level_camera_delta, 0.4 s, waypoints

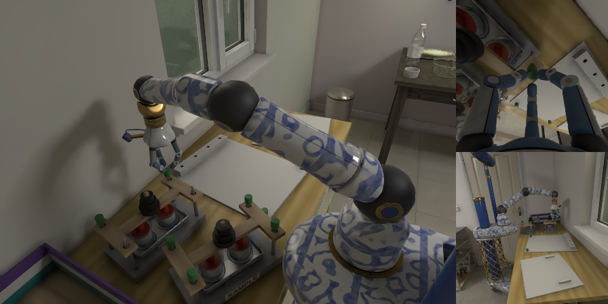R -222 560 734, 2 100 -1, 41 0 91, 21, tips 0 -18 147, 16 9 147, -16 10 147. Base. Camera 744, -3 58 82, 100 5 0

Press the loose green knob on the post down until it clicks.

R500500500500500500484t500508500i492495500m508495500 B500500500
